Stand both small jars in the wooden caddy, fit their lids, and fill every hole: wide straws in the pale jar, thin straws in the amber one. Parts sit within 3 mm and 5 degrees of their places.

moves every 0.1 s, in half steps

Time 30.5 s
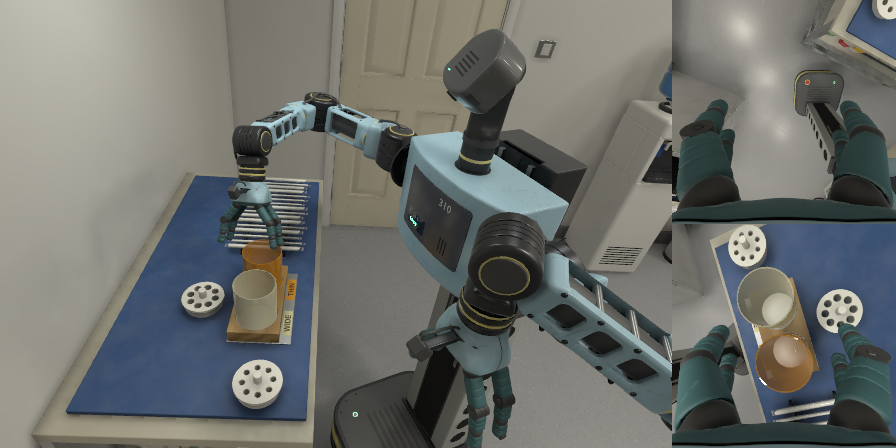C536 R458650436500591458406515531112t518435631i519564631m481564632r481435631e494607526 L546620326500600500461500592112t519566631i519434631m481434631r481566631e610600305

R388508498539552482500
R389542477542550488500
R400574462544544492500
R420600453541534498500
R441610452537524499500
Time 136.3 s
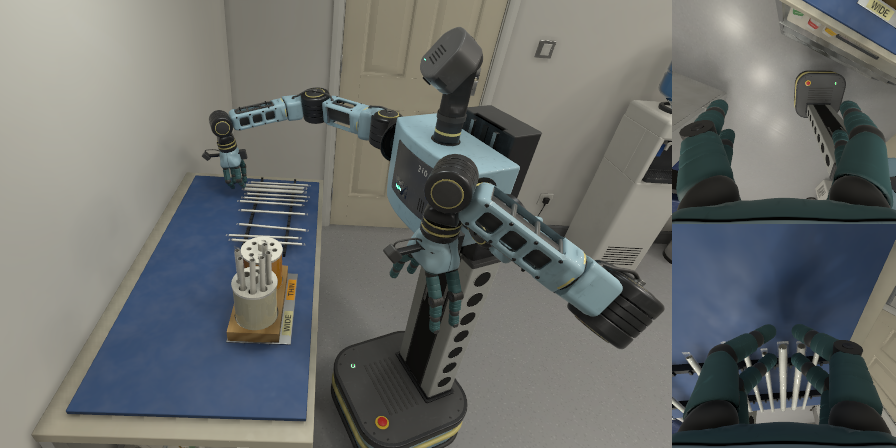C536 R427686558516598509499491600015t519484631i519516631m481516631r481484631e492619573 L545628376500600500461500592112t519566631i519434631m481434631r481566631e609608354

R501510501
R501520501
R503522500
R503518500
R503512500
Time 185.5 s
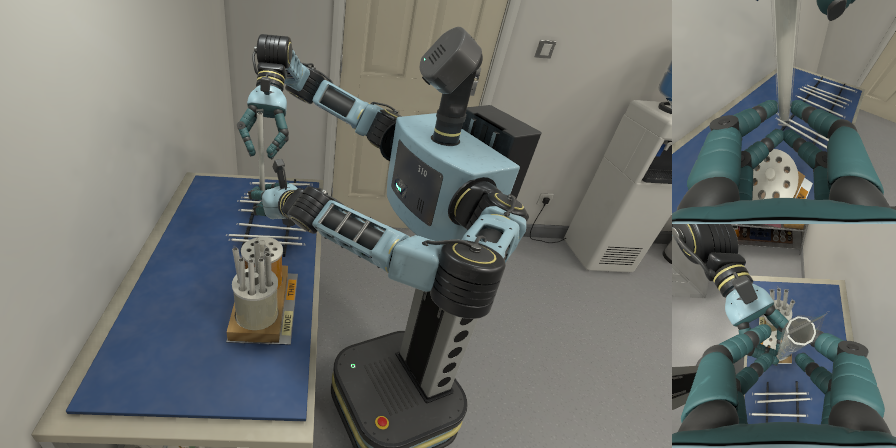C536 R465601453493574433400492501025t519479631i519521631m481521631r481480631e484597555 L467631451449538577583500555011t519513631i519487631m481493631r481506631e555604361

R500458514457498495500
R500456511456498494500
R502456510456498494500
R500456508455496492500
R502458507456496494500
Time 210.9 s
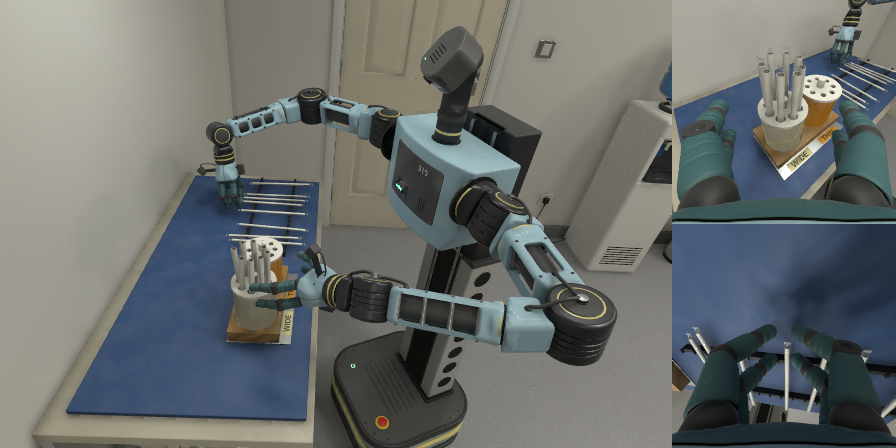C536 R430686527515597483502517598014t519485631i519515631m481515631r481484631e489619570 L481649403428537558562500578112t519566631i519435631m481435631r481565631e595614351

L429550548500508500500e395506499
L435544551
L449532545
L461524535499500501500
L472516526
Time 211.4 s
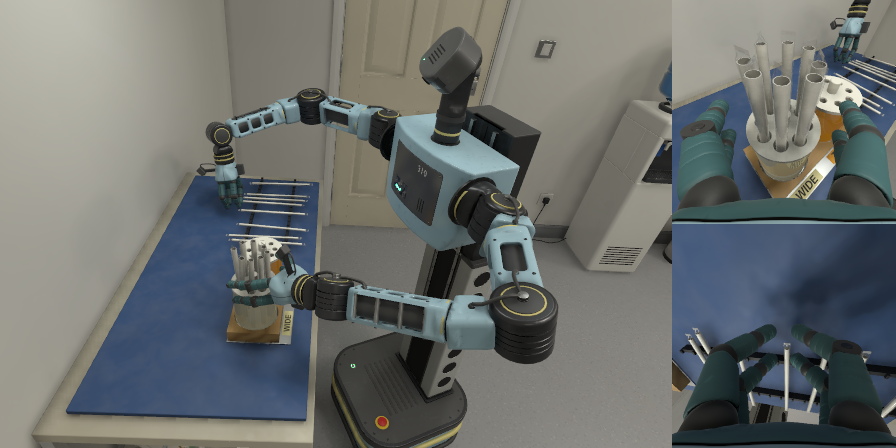C536 R430686527515597483502517598014t519485631i519515631m481515631r481484631e489619570 L468657412430538560565500576112t519566631i519435631m481435631r481565631e577616352

L478512520
L482510519
L485508516
L490504510
hold
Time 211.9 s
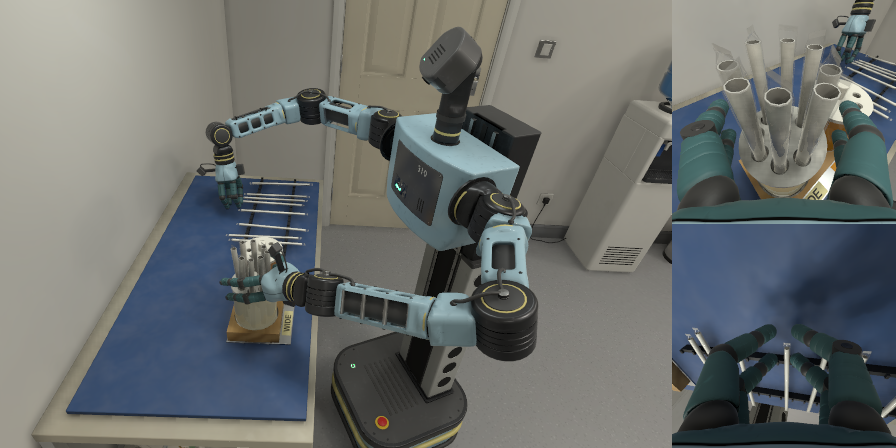C536 R430686527515597483502517598014t519485631i519515631m481515631r481484631e489619570 L464659416429538560565500576112t519566631i519435631m481435631r481565631e571617353

hold
hold
Lt500495500i500505500m500505500r500495500
Lt500493501i500504501m500503501r500496501
Lt500496501i500507502m500507502r500493502
Lt500497499i500503499m500503499r500497499
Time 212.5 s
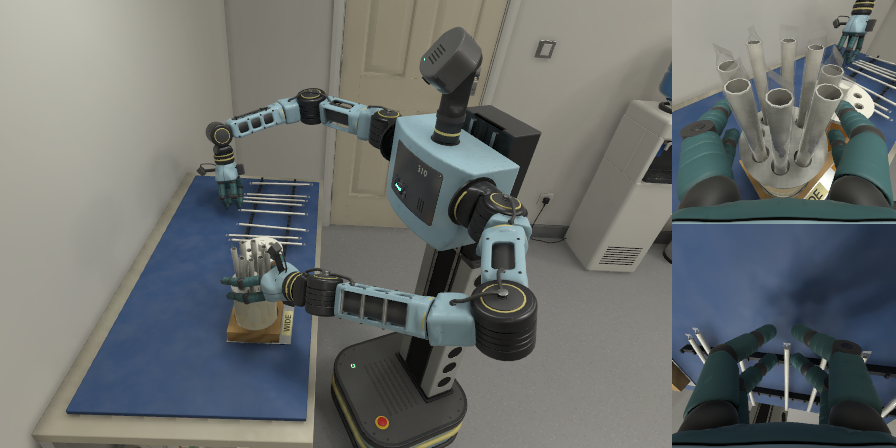C536 R430686527515597483502517598014t519485631i519515631m481515631r481484631e489619570 L464659416429538560565500576104t519560632i519440633m481440633r481560633e571617353

Lt500498499i500502499m500502499r500498499
Lt500498499i500501499m500501499r500499499
Lt500496499i500503499m500503499r500497499
Lt500497500i500504500m500504500r500496500
Li500504501m500504501r500497501
Lt500495501i500508502m500509502r500491502
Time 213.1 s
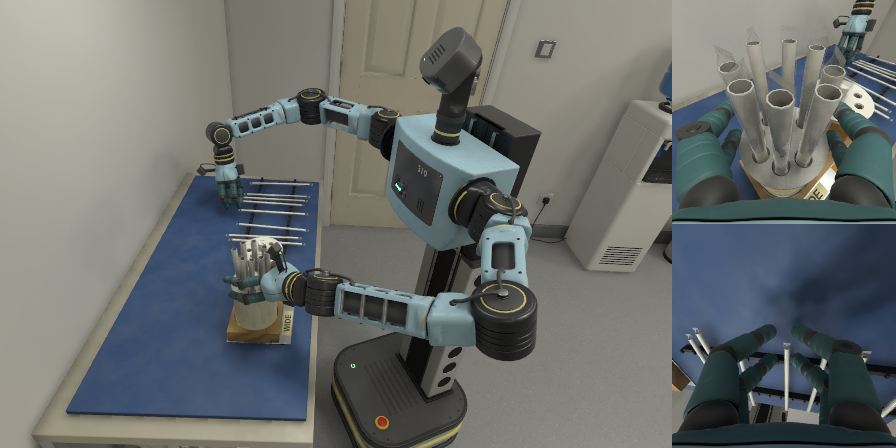C536 R430686527515597483502517598014t519485631i519515631m481515631r481484631e489619570 L464659416429538560565500576093t519555631i519445632m481443631r481557631e571617353

Lt500493501i500511502m500512502r500488502
Lt500494501m500512502r500487502
Lt500504499i500496498m500501499r500498499
hold
Lt500505499
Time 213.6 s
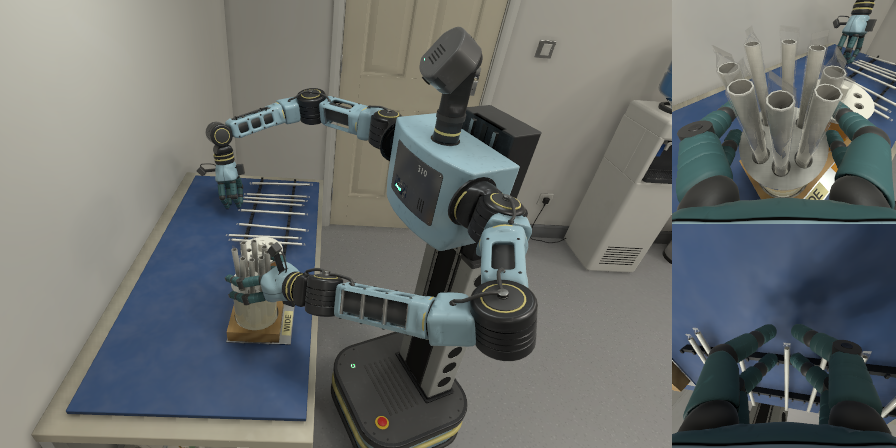C536 R430686527515597483502517598014t519485631i519515631m481515631r481484631e489619570 L464659416429538560565500576090t519554631i519448632m481443631r481557631e571617353

Li500496499m500503500r500497500
Lr500496500
Lm500504501r500496501
L504498499500498500500
L506500497m500504501r500496501
L506498497500496500500m500505501r500495501
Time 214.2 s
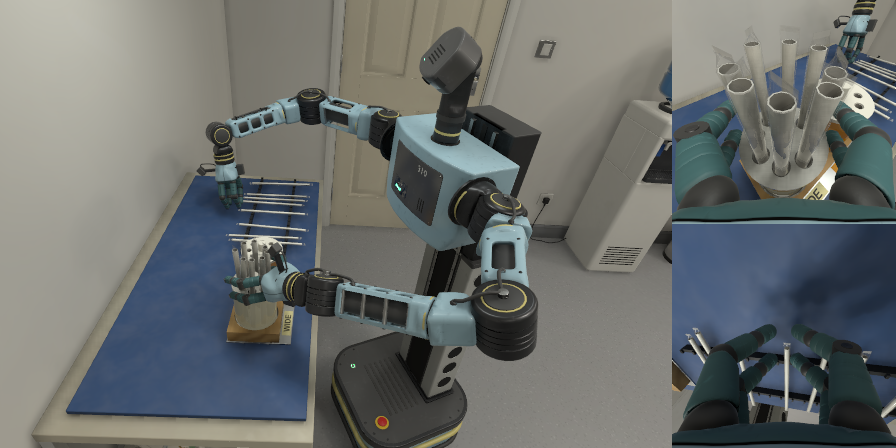C536 R430686527515597483502517598014t519485631i519515631m481515631r481484631e489619570 L464660416429538559564500577093t519555631i519446631m481444630r481556630e571616353

hold
Lr500494501
hold
Lm500506501
Lm500506502r500494502
Lt500506500i500494500m500501502r500499502
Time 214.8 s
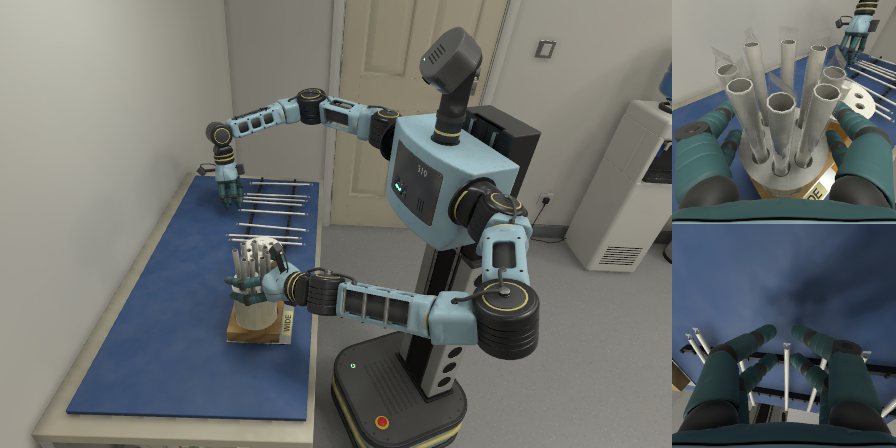C536 R430686527515597483502517598014t519485631i519515631m481515631r481484631e489619570 L464659415428538559563500577093t519555631i519445631m481444631r481556631e571616353

Lt500510500i500490500m500495502r500505502
Lt500508500m500494502r500506502
L503500500m500494501r500506501
Lm500496499r500504499
hold
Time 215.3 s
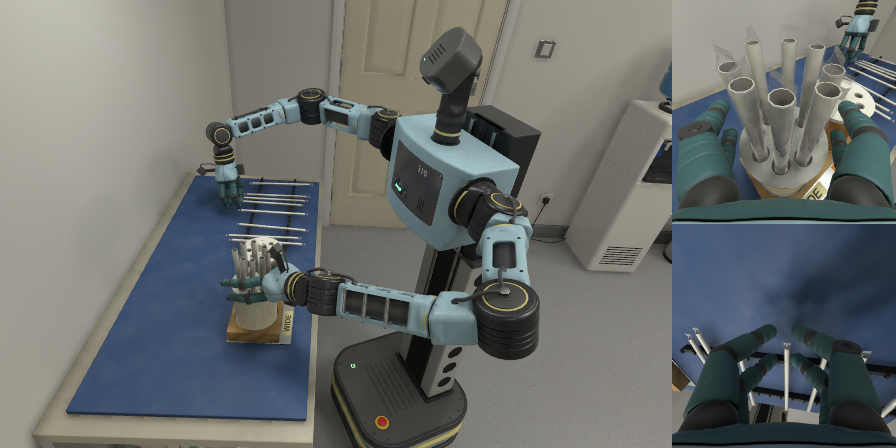C536 R430686527515597483502517598014t519485631i519515631m481515631r481484631e489619570 L465660415428538559563500577112t519564631i519436631m481437632r481563632e571616353

hold
hold
L506476497
L508450497500502500500
L511418497496506496500
L514400503488514489500
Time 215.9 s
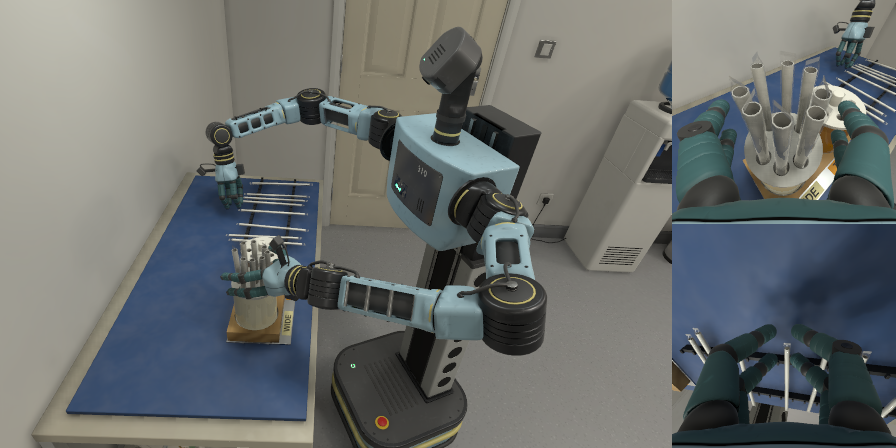C536 R430686527515597483502517598014t519485631i519515631m481515631r481484631e489619570 L465653415429538559564500577112t519564631i519435631m481436631r481564631e573611353

L511390508481520485500
L510392513477524481500
L510404513477524481500
L510424510481520482500
L509452505488512489500
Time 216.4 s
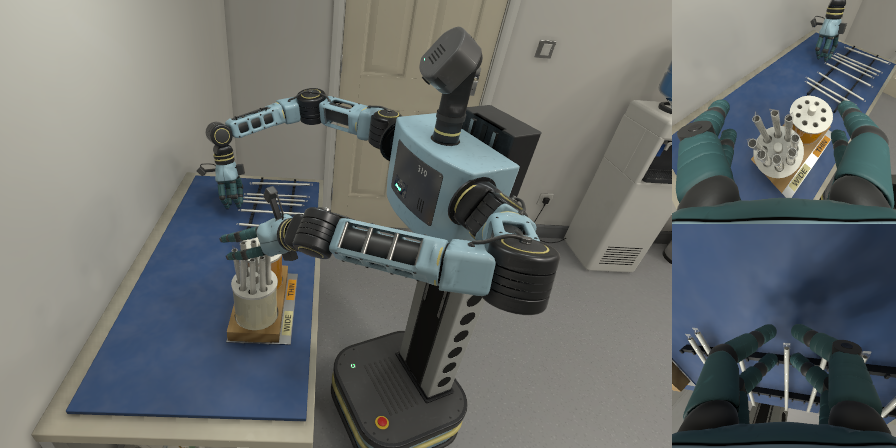C536 R430686527515597483502517598014t519485631i519515631m481515631r481484631e489619570 L468632417445556562576502565112t519564631i519435631m481436631r481564631e571596357

L506476503
hold
L503498500
hold
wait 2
L503500500499502499500t500488500i500512500m500511500r500489500
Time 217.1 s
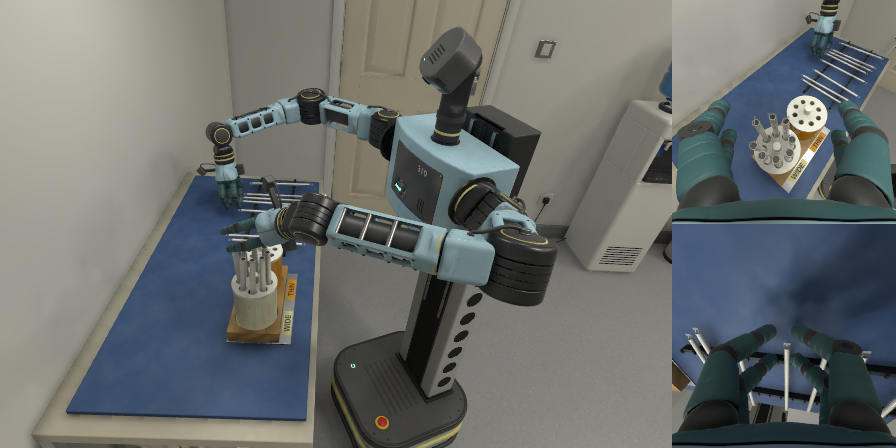C536 R430686527515597483502517598014t519485631i519515631m481515631r481484631e489619570 L468629418448558562577502564112t519564631i519435631m481436631r481564631e570594358

L503500500497504497500
L503500503497506497500t500489500i500511500m500510500r500489500
L503500503497506497500t500489500i500511500m500510499r500490499
L503500503496504496500t500488500i500511500m500510499r500490499
L503500503496504496500t500489500i500511500m500510500r500490500
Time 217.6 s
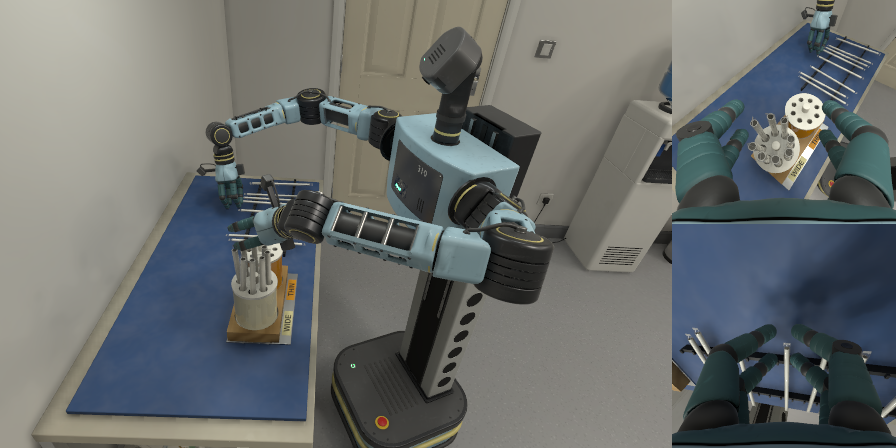C536 R430686527515597483502517598014t519485631i519515631m481515631r481484631e489619570 L468630418451561563579501561076t519545631i519453631m481452631r481548631e568593359

L504500504493506496500t500489500i500511500m500511500r500488500
L504500504491508495500t500488500i500511500m500512500r500488500
L504500504491508495500t500488500i500511500m500511500r500489500
L503500503493508493500t500488500i500512500m500512500r500488500
L503500506493508493500t500488500i500512500m500512500r500488500
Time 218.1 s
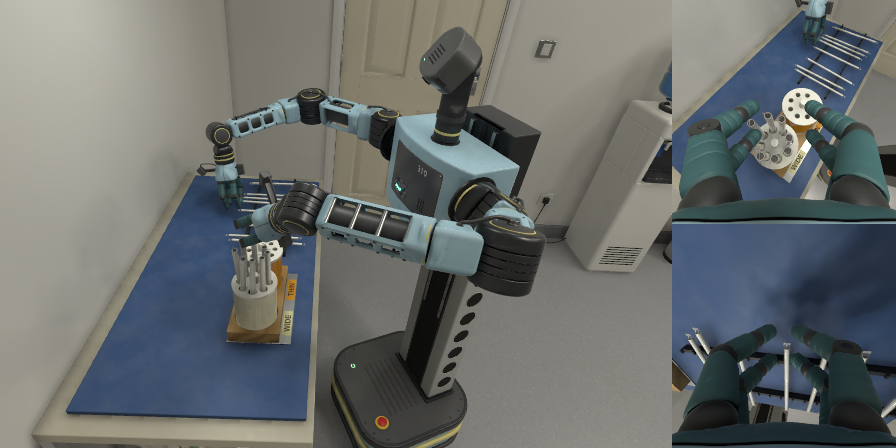C536 R430686527515597483502517598014t519485631i519515631m481515631r481484631e489619570 L469630419457566561582501557043t519527631i519468632m481467631r481532631e565592361

L503500506493510493500t500494500i500513500m500512500r500488500
L503500506491510492500t500494500i500506500m500511500r500492500
L503500506491510492500i500506500m500506500r500494500
L503500506491510492500t500498499i500503499m500502499r500497499
L503500506491508495500t500495498i500510497m500507497r500492497
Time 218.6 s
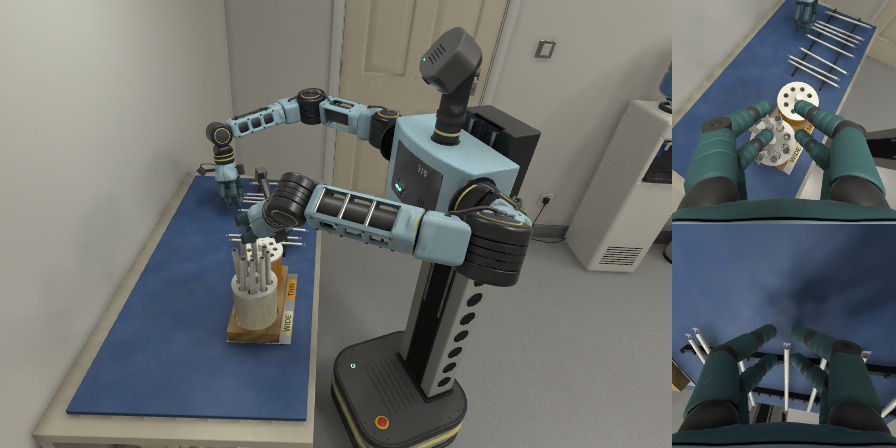C536 R430686527515597483502517598014t519485631i519515631m481515631r481484631e489619570 L469630420466572560586499550022t519518631i519480631m481480631r481520631e561590363

L504500504491508495500t500500499i500502500m500502500r500498500
L504500504494508494500t500501501
L504500501494508494500t500502501
L503502503494506494500
L503502503494506494500
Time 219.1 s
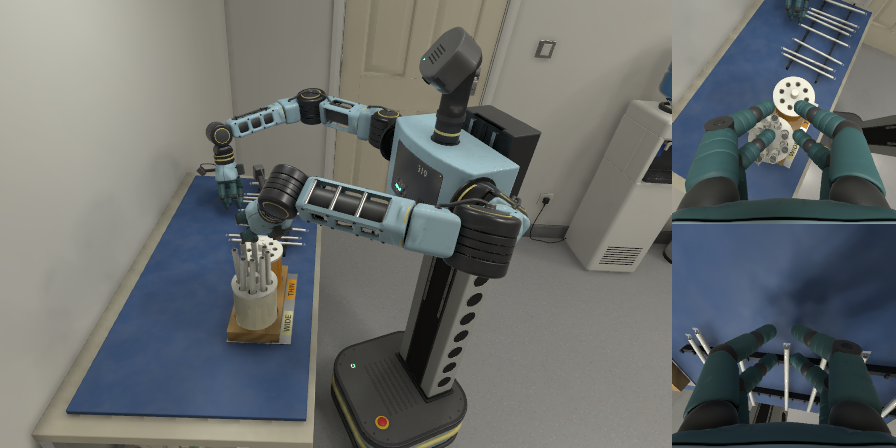C536 R430686527515597483502517598014t519485631i519515631m481515631r481484631e489619570 L469631421472577558589498545019t519518631i519483631m481482631r481518631e558589366

L503504503
L504506501
L504506501499502499500
L503506500
L503506500
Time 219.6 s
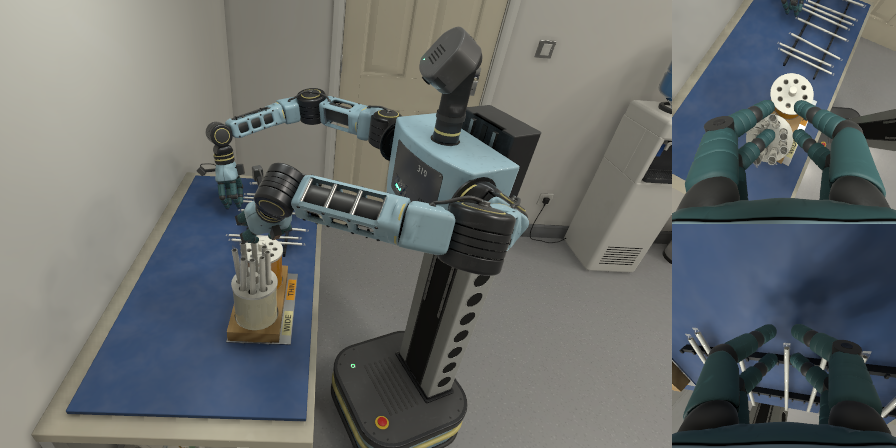C536 R430686527515597483502517598014t519485631i519515631m481515631r481484631e489619570 L469632421475578557590497543019t519518631i519482631m481482631r481518631e556589367

hold
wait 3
L503500500
hold
L504502501
hold
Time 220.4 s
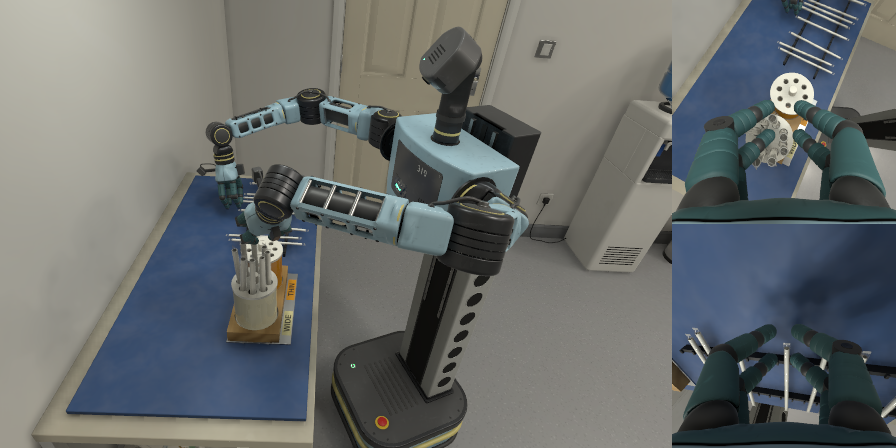C536 R430686527515597483502517598014t519485631i519515631m481515631r481484631e489619570 L469633422475578557590497543019t519518631i519482631m481482631r481518631e556589367

L504500499
hold
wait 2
L504510499497500500500
L504518499
L504522499
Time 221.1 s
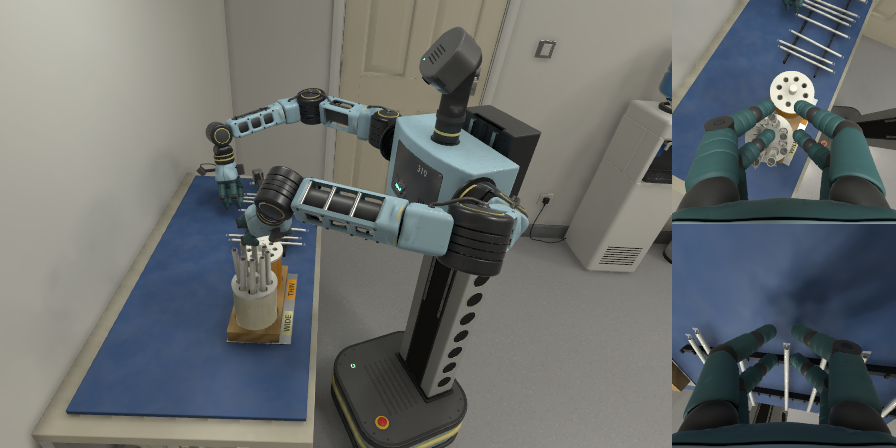C536 R430686527515597483502517598014t519485631i519515631m481515631r481484631e489619570 L469634422476579556590497543019t519518631i519482631m481482631r481518631e556590366

L504518499
L504516499
L503514500
L503510500
hold
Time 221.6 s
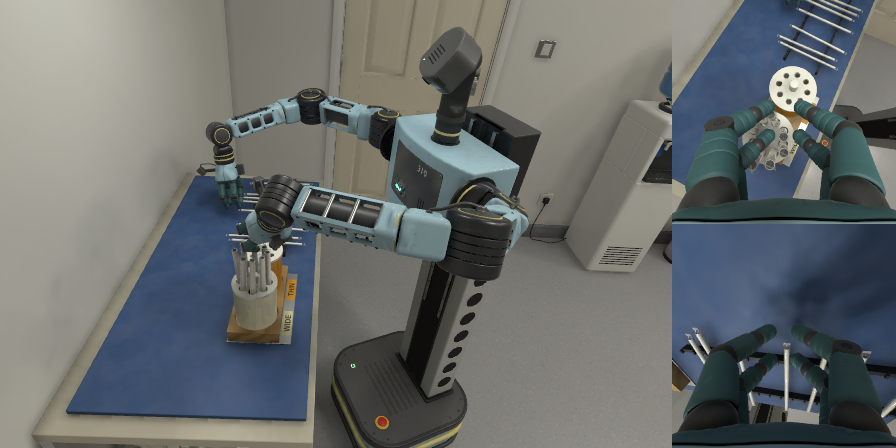C536 R430686527515597483502517598014t519485631i519515631m481515631r481484631e489619570 L469638421475579556590497543019t519518631i519482631m481482631r481518631e556591366

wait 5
L504496499
hold
hold
hold
Lt500495500i500506500m500505500r500495500
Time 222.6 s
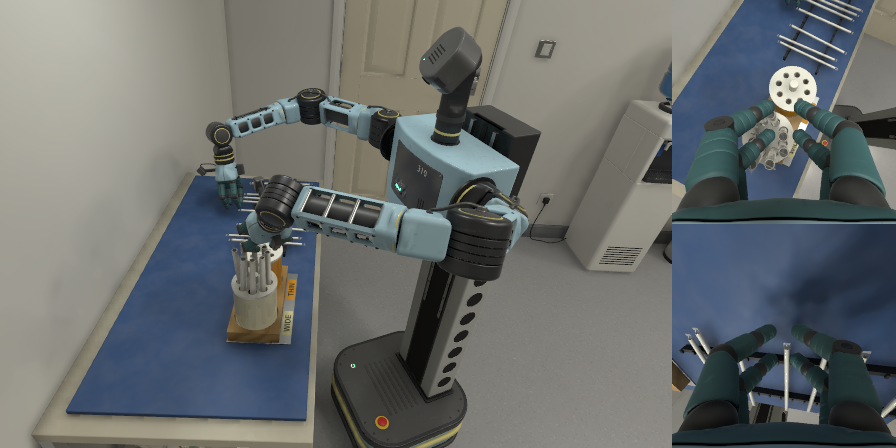C536 R430686527515597483502517598014t519485631i519515631m481515631r481484631e489619570 L470638421475579556590497543019t519518631i519482631m481482631r481518631e556591366

hold
L503500500t500495500i500506500m500506500r500495500
Lt500495500i500506500m500506500r500495500
Lt500495500i500506500m500501500r500499500
Lt500495500i500506500
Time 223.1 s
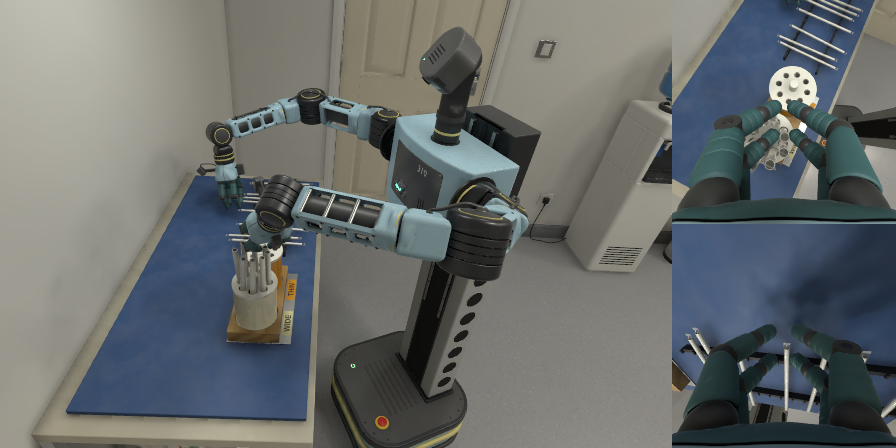C536 R430686527515597483502517598014t519485631i519515631m481515631r481484631e489619570 L470638421475579556590497543003t519510631i519491631m481487632r481514632e556591366

Lt500495500i500505500
Lt500499500i500502499m500504499r500496499
Lt500499499i500503498m500506498r500494498
hold
hold
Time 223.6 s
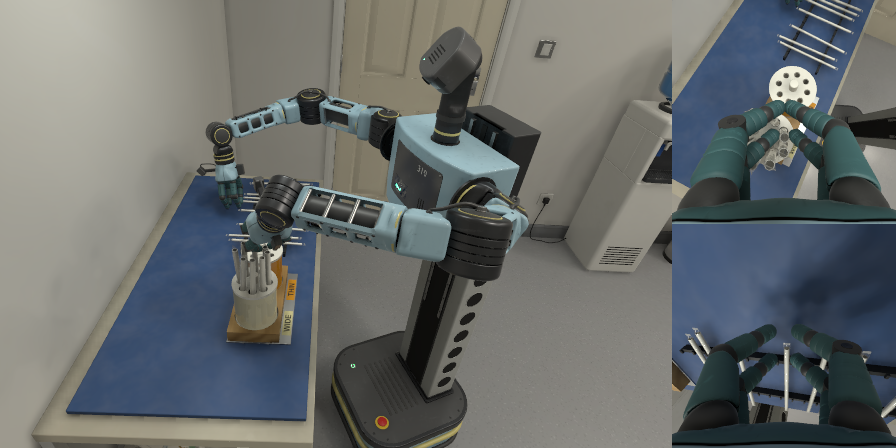C536 R430686527515597483502517598014t519485631i519515631m481515631r481484631e489619570 L470638421475579556590497543000t519508631i519494631m481488632r481513632e556591366

hold
hold
L501498501497502500500
L501498504496502499500
L500498508493500499500
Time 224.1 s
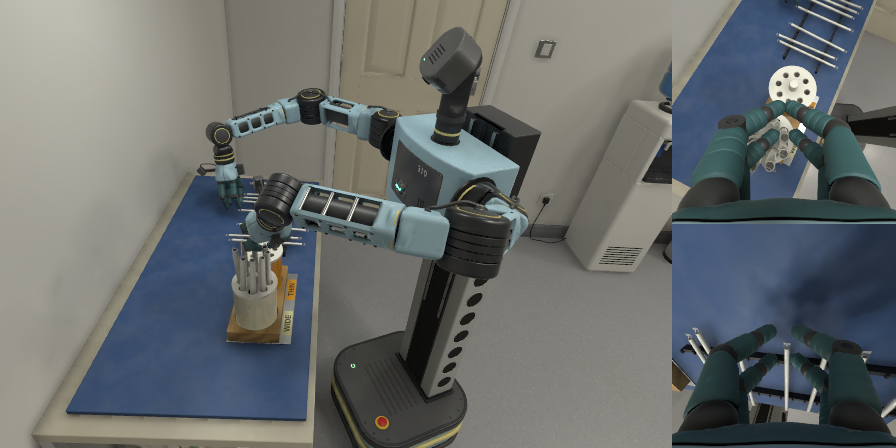C536 R430686527515597483502517598014t519485631i519515631m481515631r481484631e489619570 L469638422476580555590498543000t519508631i519494631m481488632r481513631e555591366

L500498508491500497500
L500498508491500497500
L502498507491500497500
L501498504
hold
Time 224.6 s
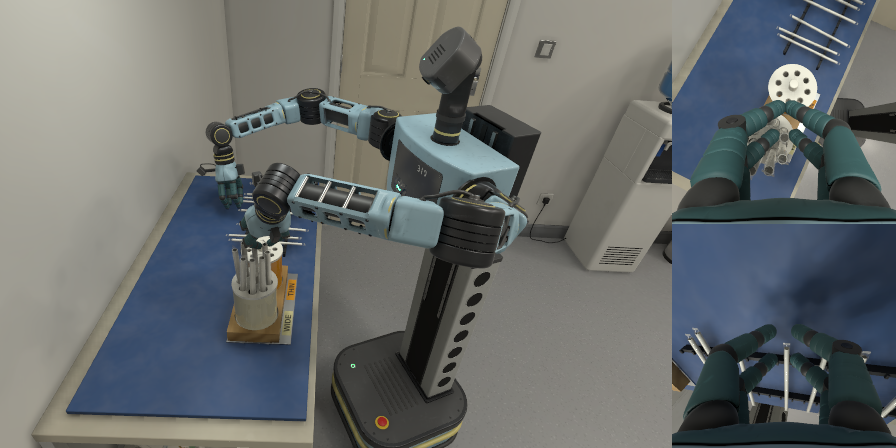C536 R430686527515597483502517598014t519485631i519515631m481515631r481484631e489619570 L469638424478584550590498543000t519508631i519494631m481488632r481513631e553588369

hold
hold
Lt500500499i500501499m500504498r500496498
Lt500504500i500496500m500500499r500500499
Lt500508500i500490500m500496499r500503499
Lt500509501i500489501m500495500r500504500
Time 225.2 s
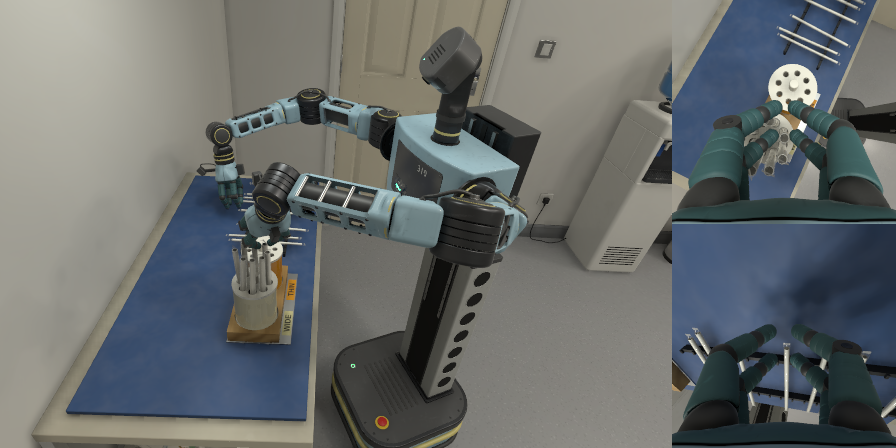C536 R430686527515597483502517598014t519485631i519515631m481515631r481484631e489619570 L469638424478584550590499543009t519513631i519489631m481486631r481515631e553588369

Lm500495500r500504500
Lm500497500
Li500498500m500499500
hold
L503494500
L503482500
L503472500e500488508
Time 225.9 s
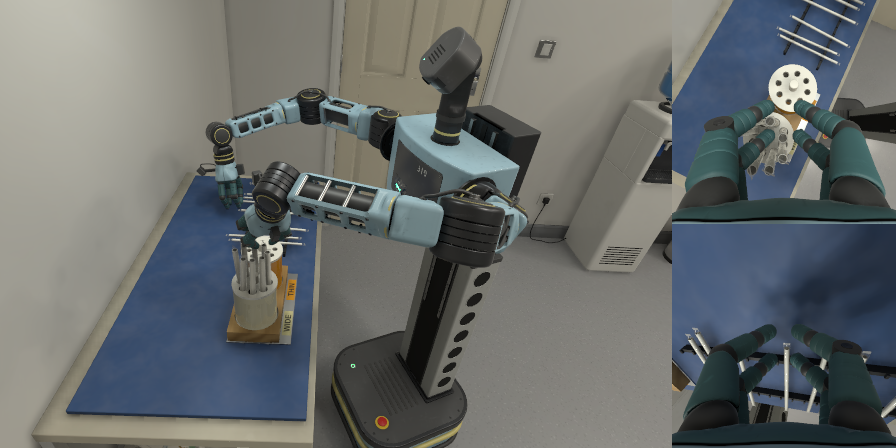C536 R430686527515597483502517598014t519485631i519515631m481515631r481484631e489619570 L469637424477584550590499543019t519518631i519482631m481482631r481518631e553588369

L503466497500498500500e503484508
L501468496501492501500
L498470490503482503500
L494476483504472504500
L490482476506464506500
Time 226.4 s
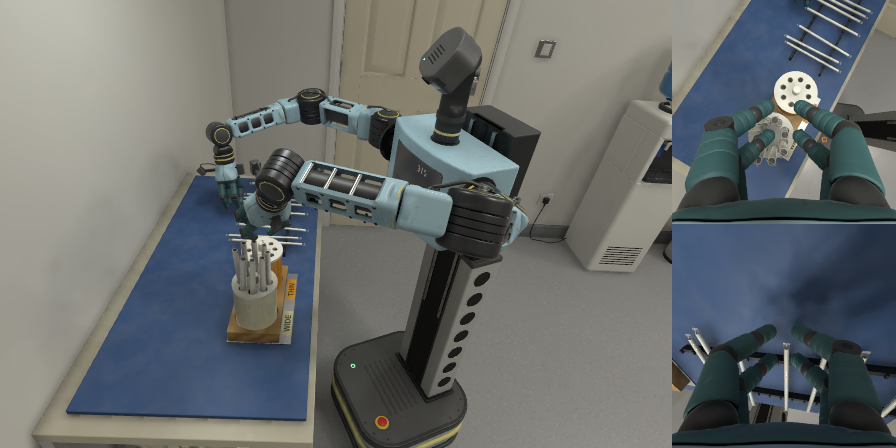C536 R430686527515597483502517598014t519485631i519515631m481515631r481484631e489619570 L468631422472583549586499551019t519518631i519482631m481482631r481518631e556584370

L484488471504458507500
L482494466504456507500
L479498464504454507500
L479500464506454506500e518480504
L481502465506456506500e514476508
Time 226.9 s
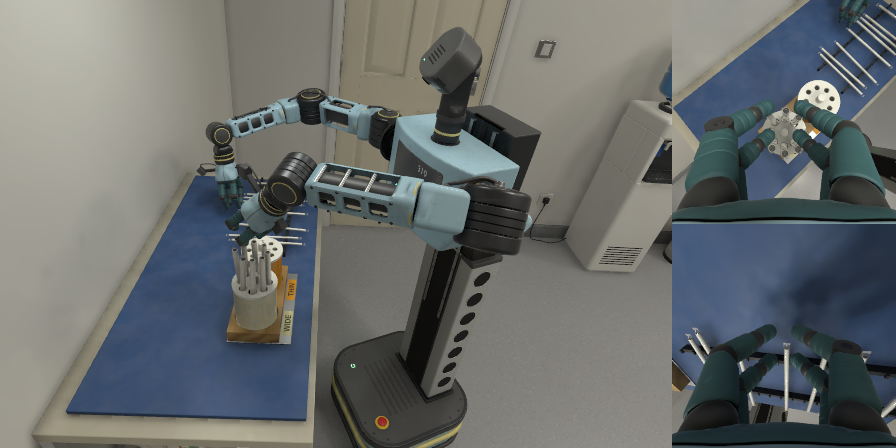C536 R430686527515597483502517598014t519485631i519515631m481515631r481484631e489619570 L463629415454579540565500576019t519518631i519482631m481482631r481518631e561581368

L484504468504458507500e511480508
L487508473503466506500e507492504
L493516482501478504500e499504499
L496516490501488501500
L500512494
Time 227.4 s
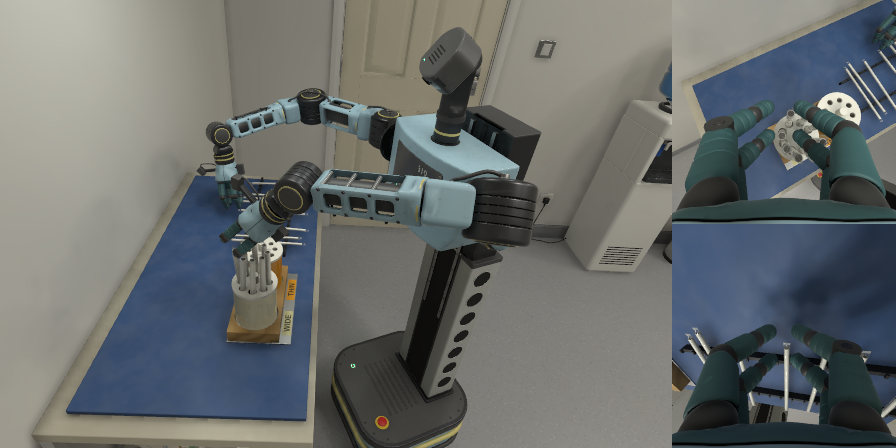C536 R430686527515597483502517598014t519485631i519515631m481515631r481484631e489619570 L459632410444577530547499588019t519518631i519482631m481482631r481518631e563580369

hold
hold
hold
L503510500
L501522499
L501526499
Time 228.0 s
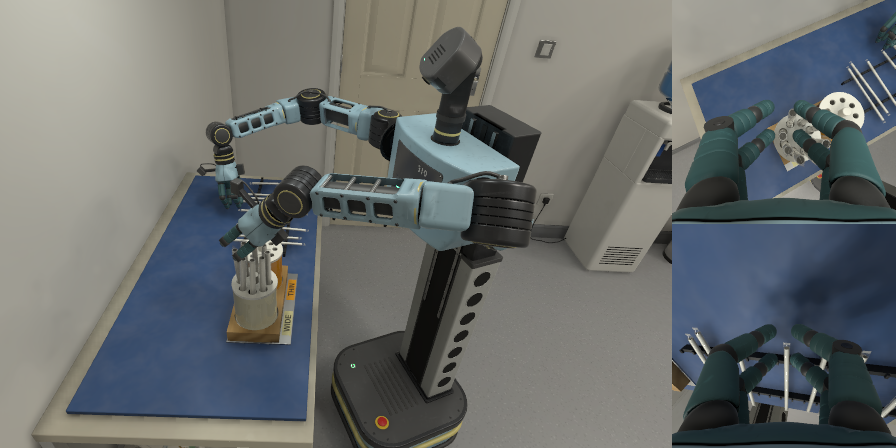C536 R430686527515597483502517598014t519485631i519515631m481515631r481484631e489619570 L459634410444577530546499589019t519518631i519482631m481482631r481518631e562580369

L501522499
L503516500
L503514500
Le496512493
L503504500
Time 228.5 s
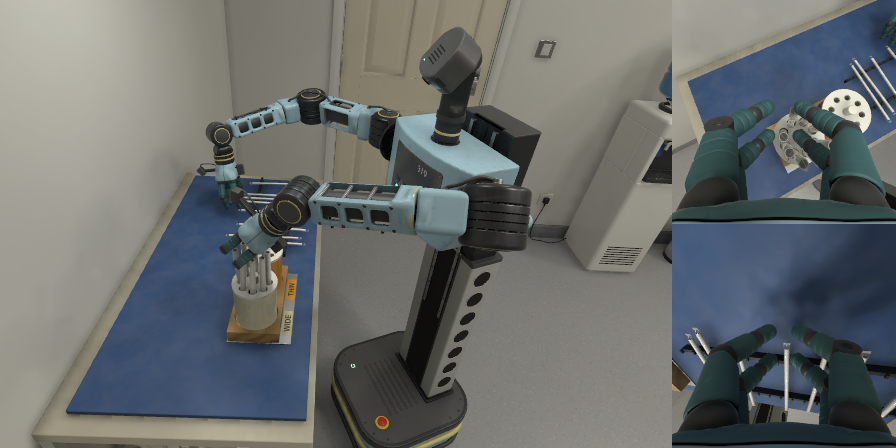C536 R430686527515597483502517598014t519485631i519515631m481515631r481484631e489619570 L459638410444577530546499589019t519518631i519482631m481482631r481518631e561581368

hold
hold
hold
Lt500494500i500506500m500505500r500495500
hold
Lt500494500i500506500m500505500
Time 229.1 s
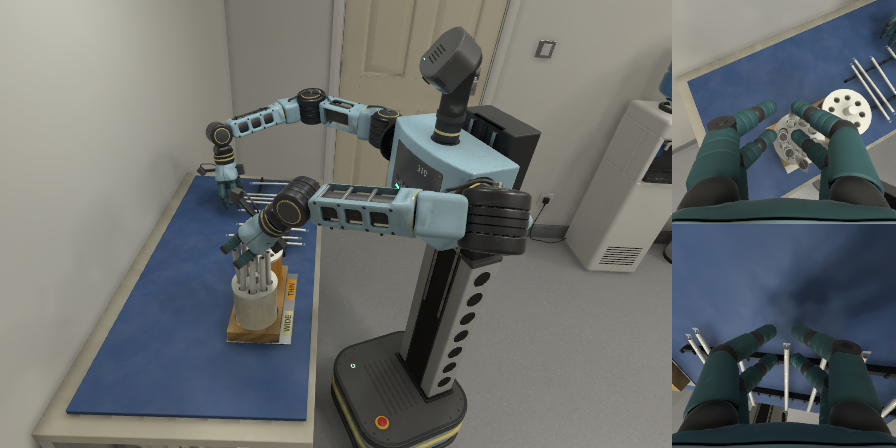C536 R430686527515597483502517598014t519485631i519515631m481515631r481484631e489619570 L459638410444577530546499589012t519513631i519486631m481485631r481515631e561582368

Lt500494500i500506500m500505500r500495500
Lt500494500i500506500m500501500r500499500
Lt500494500i500506500m500499500r500501500
Lt500499499i500502499m500503499r500497499
Lt500499498i500503498m500505498r500495498
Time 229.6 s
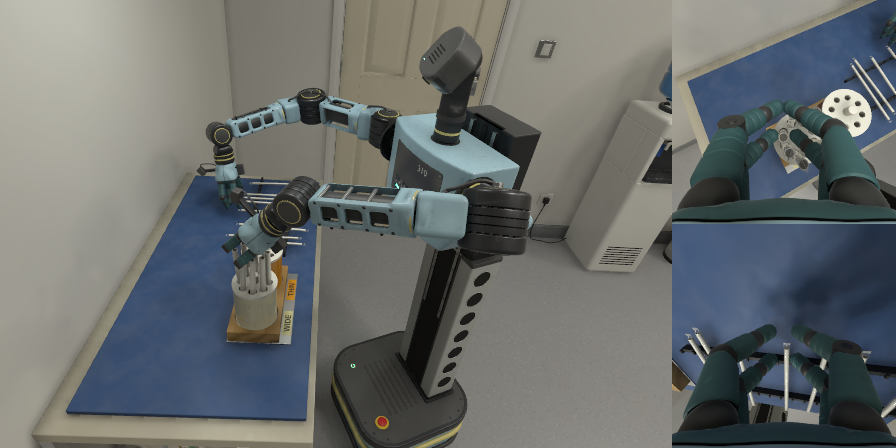C536 R430686527515597483502517598014t519485631i519515631m481515631r481484631e489619570 L459638410444577530546499589000t519506632i519492632m481486631r481514631e561582368

Lt500498498i500504498m500507498r500493498
hold
Lt500498500i500503499
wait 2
L501498501499500499500
L497498503497500497500t500498499
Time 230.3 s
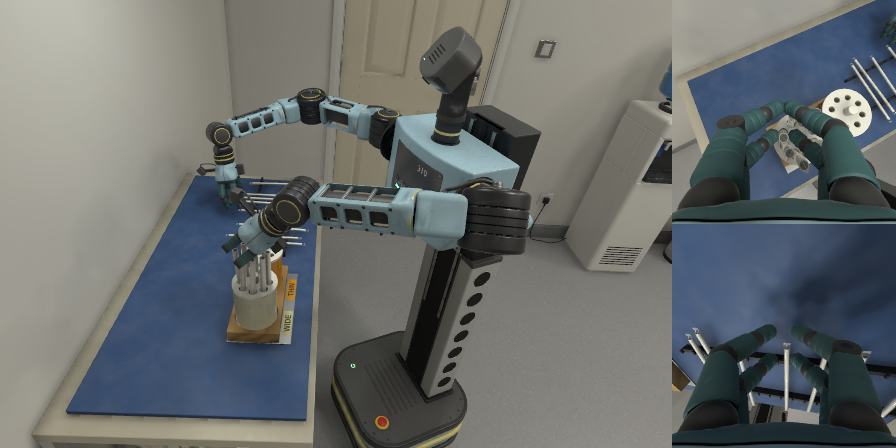C536 R430686527515597483502517598014t519485631i519515631m481515631r481484631e489619570 L459638410444577530546500589000t519506631i519493631m481487631r481513631e561582368

L494498506496500493500
L492498506494500492500
L493498507494500492500
L494498503496500493500
L499498501
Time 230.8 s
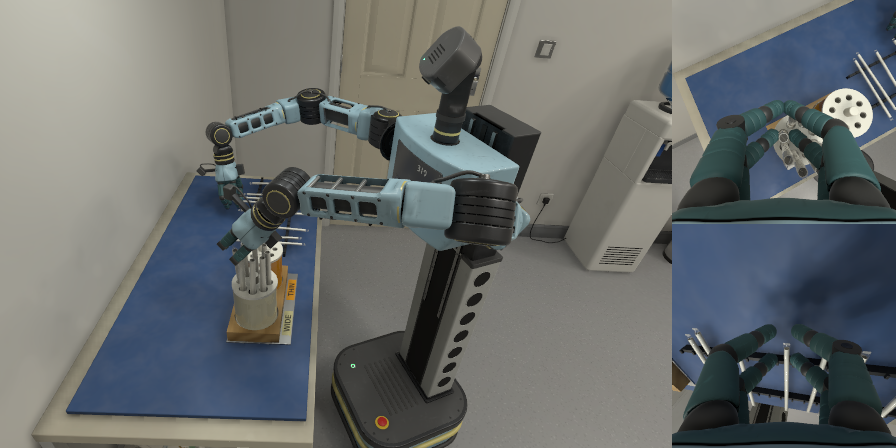C536 R429686527515597483502517598014t519485631i519515631m481515631r481484631e489619570 L457638411449582527546500589000t519506631i519493631m481487631r481513631e557581371

hold
hold
Lr500495499
Lt500501500i500499499m500503499r500497499
Lt500507500i500494500m500498499r500501499
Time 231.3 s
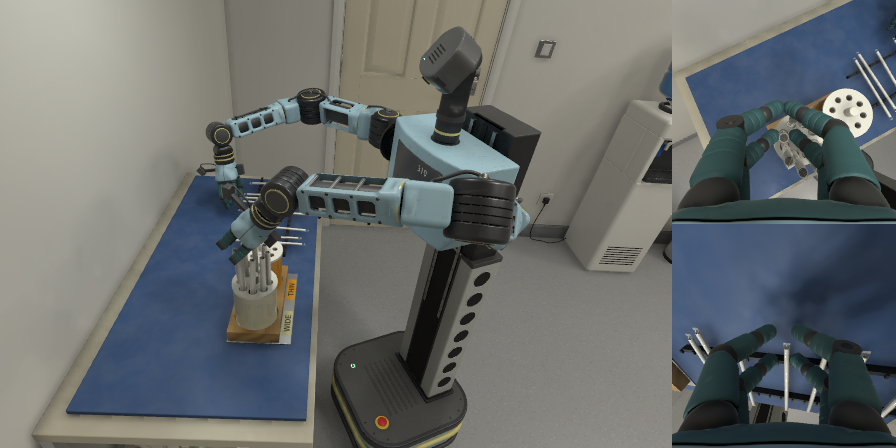C536 R430686527515597483502517598014t519485631i519515631m481515631r481484631e489619570 L457638411449582527546500589000t519507631i519492631m481487631r481513632e557581371

Lt500511500i500490500m500495499r500504499
Lm500495500r500504500
Lr500504500
Li500497500r500502500
hold
L503498500
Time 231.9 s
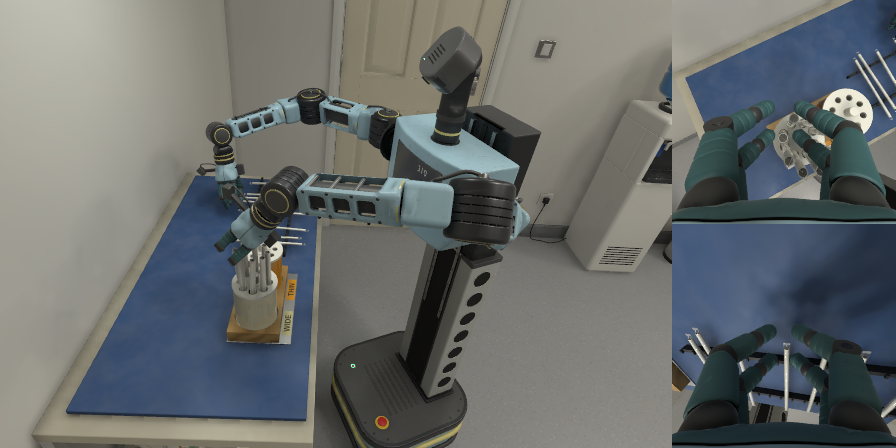C536 R430686527515597483502517598014t519485631i519515631m481515631r481484631e489619570 L457638411449582527546500589019t519518631i519483631m481482631r481518631e557581371

L503488500
L503478500
L504468499
L506462497500500500500
L517454494
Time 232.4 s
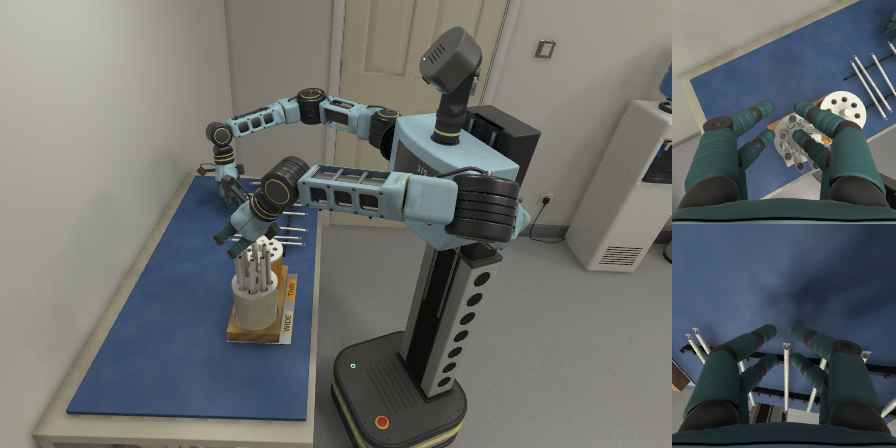C536 R430686527515597483502517598014t519485631i519515631m481515631r481484631e489619570 L457633411449582526546500589019t519518631i519482631m481482631r481518631e557580372

L531450488501502501500
L560458480506508508500
L589470474512516517500e595524442
L615490469517522522500e626554424
L629506466522526526500e641586422
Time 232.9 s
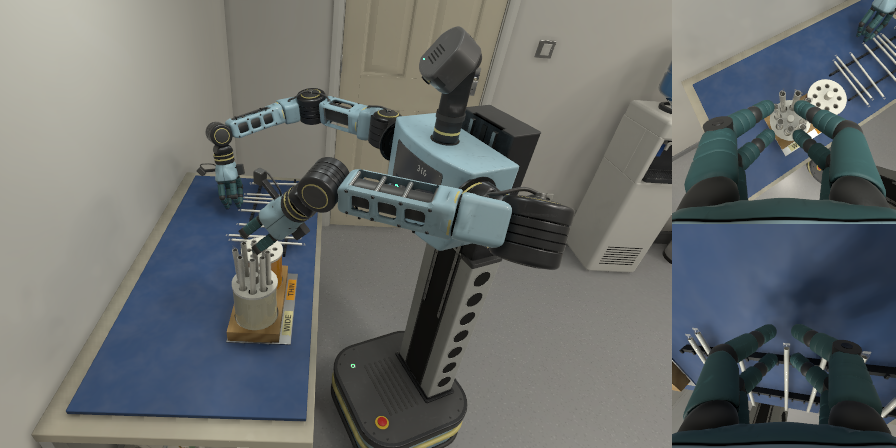C536 R430686527515597482502518598014t519485631i519515631m481515631r481484631e489619570 L473626407444574537554499584019t519518631i519482631m481482631r481518631e573582363

L630522469523528528500
L621530472522528529500
L607536475520528528500
L593534478519524524500
L575530483514520517500
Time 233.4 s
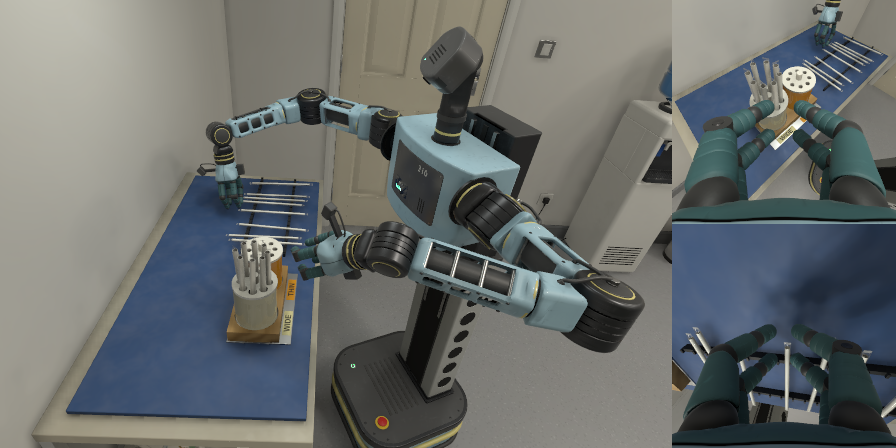C536 R430686527515597483502517598014t519485631i519515631m481515631r481484631e489619570 L496632401439555558569500572019t519518631i519482631m481482631r481518631e602608353

L554524488510514513500
L531514494
hold
hold
hold
hold
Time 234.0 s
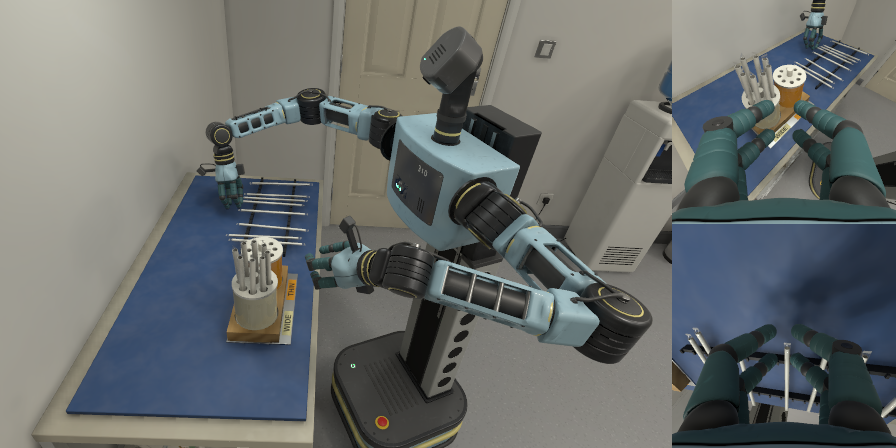C536 R430686527515597483502517598014t519485631i519515631m481515631r481484631e489619570 L501634400440550562572500569019t519518631i519482631m481482631r481518631e609616354

R506508500507500501500
R507516501513502501500
R507520501514502500500 L503500500
R506518500511502500500
R506514500508502500500
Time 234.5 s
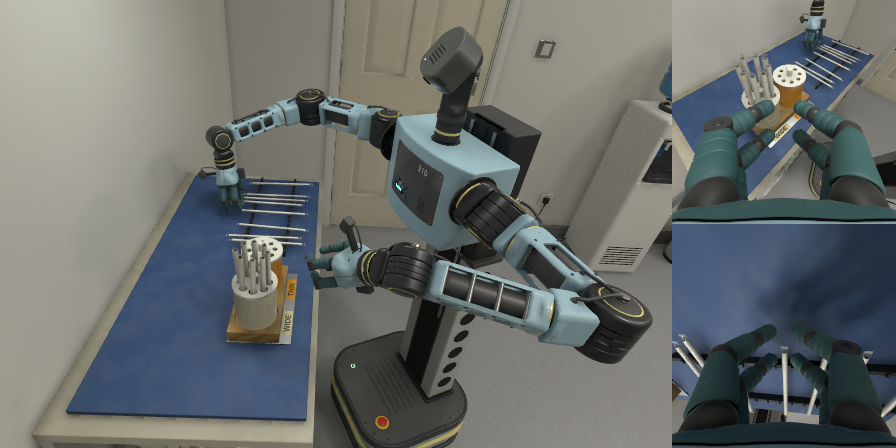C536 R430689527515598489503510599014t519485631i519515631m481515631r481484631e488619568 L501634400440550562572500569019t519518631i519482631m481482631r481518631e609616354

R506512500
R506512500
R503512500
R503508500
hold
